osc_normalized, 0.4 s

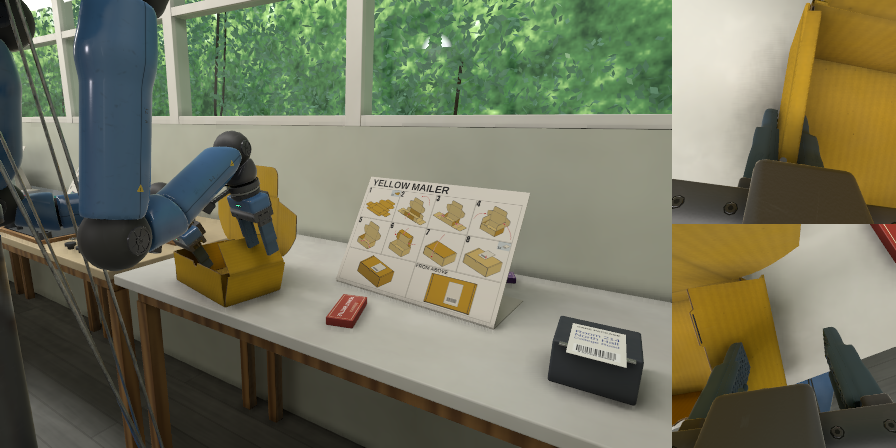R 368 -185 140, 28 -7 -96, -22 -97 0, 66. L 423 81 30, 47 -10 -88, -21 -98 0, 13. Base. Camera -317 -829 405, 82 53 -23, 55 -84 1

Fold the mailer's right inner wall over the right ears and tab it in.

[0.063, 0.251, -0.132, 0.132, 0.045, 0.032, -0.53, 0.000, 0.000, 0.000, 0.000, 0.000, 0.000, 0.91, 0.000, -0.002, -0.001]
